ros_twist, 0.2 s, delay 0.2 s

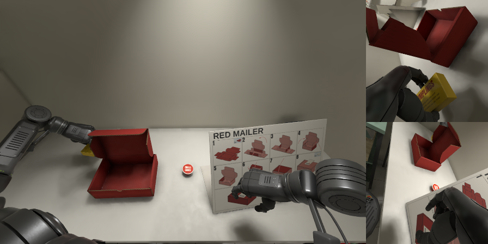R 305 -73 952, 0 0 -100, 18 98 1, 29, tips 15 16 124, 15 77 125, 6 43 74, -9 40 66, -21 39 60. L 326 584 902, 33 7 -94, -22 98 0, 53, tips 15 -12 124, 24 -80 125, 6 -80 125, -10 -42 56, -22 -42 51. Base. Head 22 38. Camera 92 35 1391, 70 30 -64, 38 -93 -1

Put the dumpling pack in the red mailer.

right_twist: {linear: {x: -0.002, y: 0.000, z: 0.001}, angular: {x: 0.00, y: 0.00, z: 0.00}}
right_gripper: {position: 0.029}
right_thumb: {thumb_x: 0.000, thumb_y: 0.000, thumb_z: 0.000}
right_index: {index_x: 0.000, index_y: 0.000, index_z: 0.000}
right_middle: {middle_x: 0.000, middle_y: 0.000, middle_z: 0.000}
right_ring: {ring_x: 0.000, ring_y: 0.000, ring_z: 0.000}
right_little: {little_x: 0.000, little_y: 0.000, little_z: 0.000}
left_twist: {linear: {x: -0.198, y: -0.121, z: 0.048}, angular: {x: -0.01, y: 0.04, z: 0.13}}
left_gripper: {position: 0.038}
left_thumb: {thumb_x: 0.000, thumb_y: 0.000, thumb_z: 0.000}
left_index: {index_x: 0.000, index_y: 0.000, index_z: 0.000}
left_middle: {middle_x: 0.000, middle_y: 0.000, middle_z: 0.000}
left_ring: {ring_x: 0.000, ring_y: 0.000, ring_z: 0.000}
left_little: {little_x: 0.000, little_y: 0.000, little_z: 0.000}
cmd_vel: {linear: {x: 0.000, y: 0.000}, angular: {z: 0.00}}
head: {pan: 0.00, tilt: 0.00}
